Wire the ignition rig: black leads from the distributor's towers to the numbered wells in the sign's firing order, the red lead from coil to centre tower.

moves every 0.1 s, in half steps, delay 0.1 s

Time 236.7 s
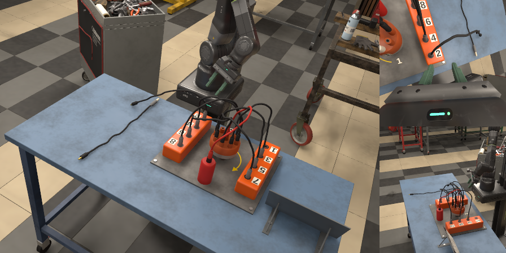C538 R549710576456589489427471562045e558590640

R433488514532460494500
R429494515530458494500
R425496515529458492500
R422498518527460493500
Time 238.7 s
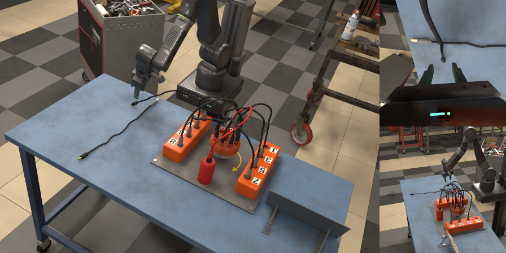C538 R472738593490597524465519408045e523603604

R495524511
R500508504500498500500
R502500502
hold
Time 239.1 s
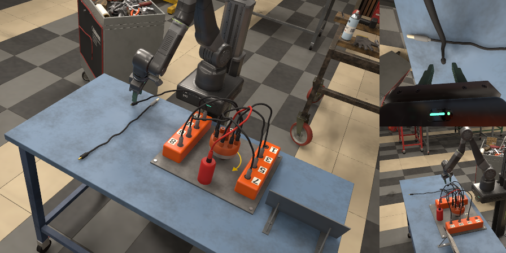C538 R470743594491597524469520407045e517606601

hold
hold
R504498501
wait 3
R497518506498500498491
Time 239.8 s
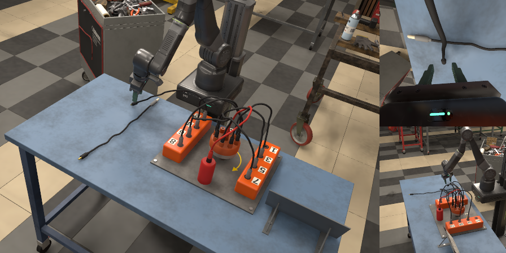C538 R471742594490597524469520407045e517606601

R491536511498502496483
R489542511497502494500
R493540509
R499532508
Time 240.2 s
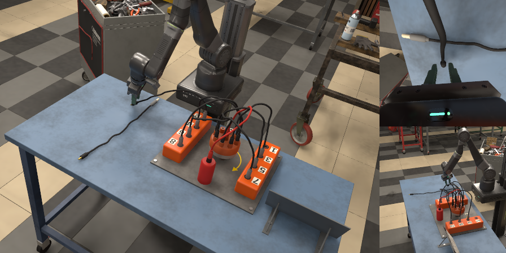C538 R469750596494597523469520407028e512610599

R501520506
R500510504
R502504502500500500471
hold
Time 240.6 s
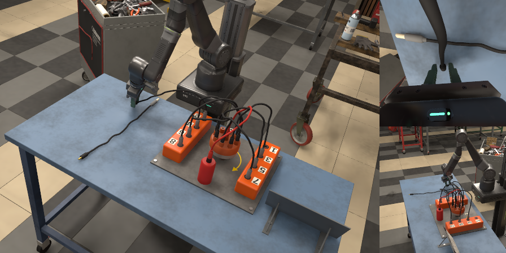C538 R468754597494597523469520407028e508613596

hold
hold
hold
hold
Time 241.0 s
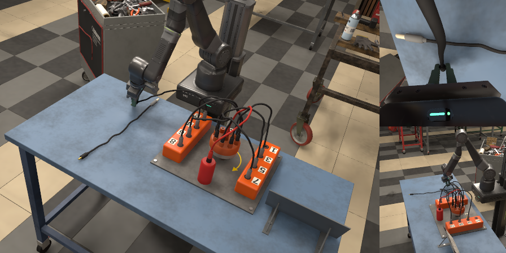C538 R468754597494597523469520407014e508614596

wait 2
R500474502
R502446502498502500500
R514422498498510502500
R530410494499518506500
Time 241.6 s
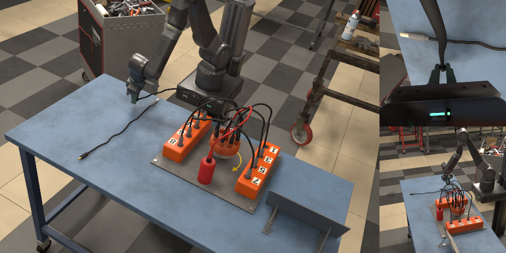C538 R468749597494597522468519407014e511610600

R550408494497530508500
R566410494495542511500
R578416494493548511500
R586426493491548511500
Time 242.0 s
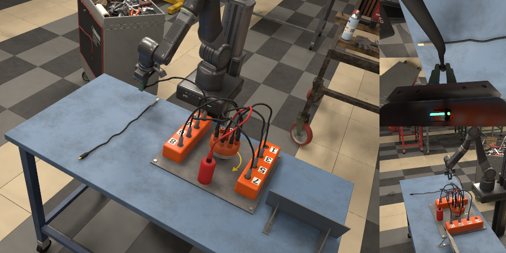C538 R478729596492597521447514416014e529598612

R589438485492546513500
R592448475492544513500
R595458470490542513500
R597468468488540514500
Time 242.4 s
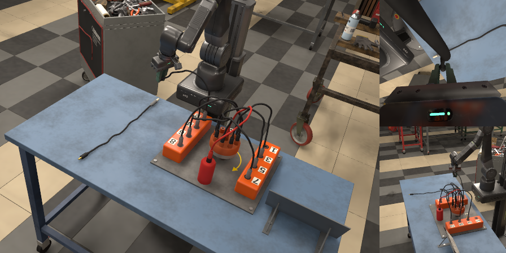C538 R497715593489598518421502439014e548591628

R597474468486538514500
R595478470485534512500
R595482472483532510500
R594486474481532510500
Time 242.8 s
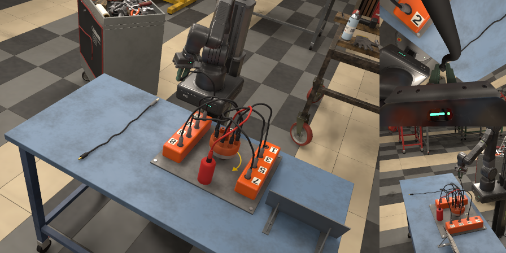C538 R518708586482598512407487465014e557590642

R592488479479532509500
R590490481477534509500
R584490481475534507500
R582490478473534507500
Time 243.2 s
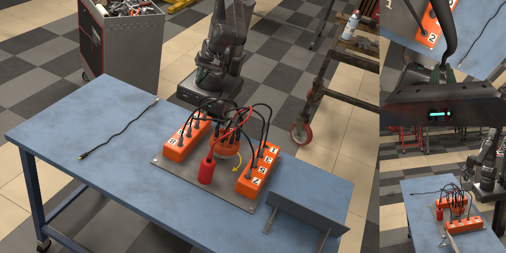C538 R539705582475597502403475492014e555590652

R579492470471534508500
R578494460468534506500
R576496446467534506500
R575500436463534507500
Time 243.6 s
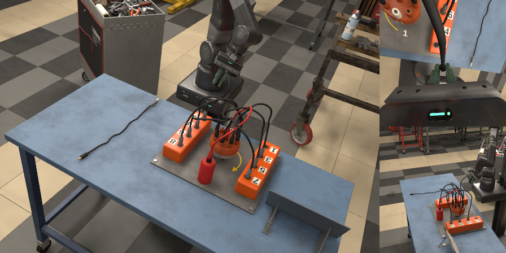C538 R556703576468594488407471523014e552590651

R574504430458532505500
R566510429456532503500
R549520423456536499500
R528530418457536497500
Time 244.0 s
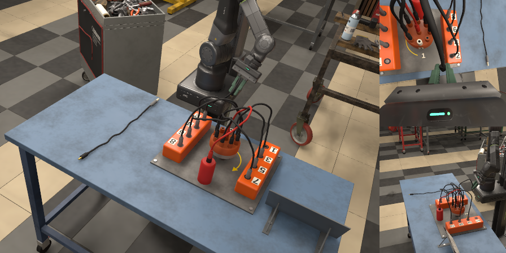C538 R572704562458586470418479554014e562590636

R502544417463530496500
R478554422471522497500
R455548431486512498500
R443536443
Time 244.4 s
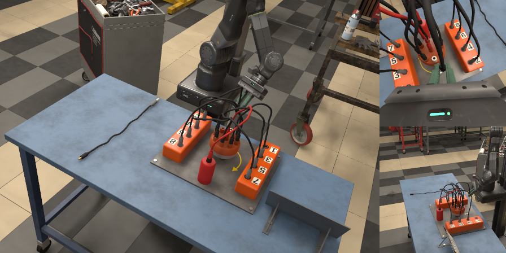C538 R574712545451577459434498575014e576595617

R442522457498500498500
R456510469
R476504483
hold
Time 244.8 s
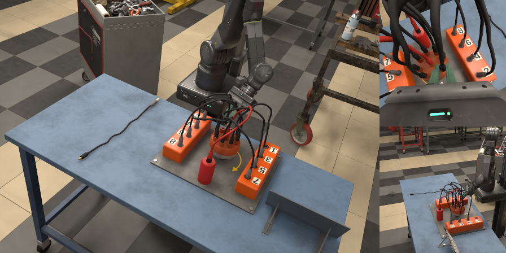C538 R563718534451576458435500576014e575598607

hold
hold
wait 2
R496498502
hold
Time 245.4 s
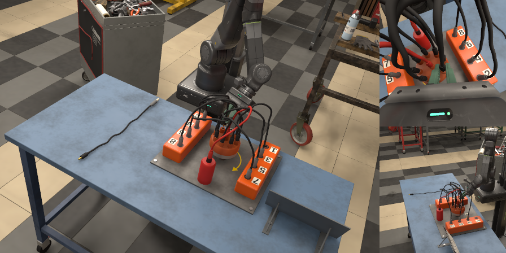C538 R562718533451576458435500576014e574598606

R496500500
hold
hold
R500504502
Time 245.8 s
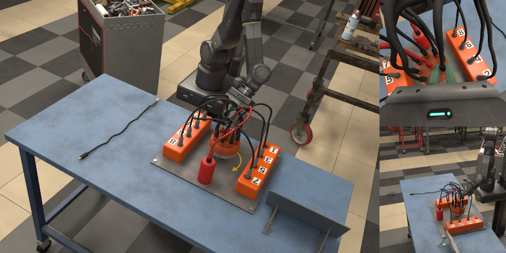C538 R561718533451576458435500576014e574598606

R500510500
R498512500
R498512502
R498512502
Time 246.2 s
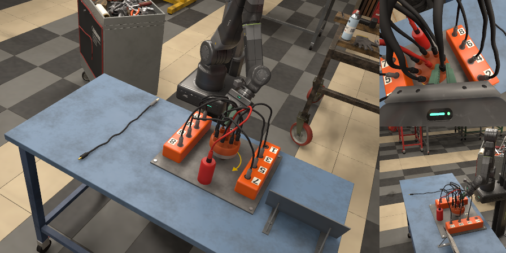C538 R561720533451576458435500576014e575599604

R498512500
R498508500
hold
R498504500
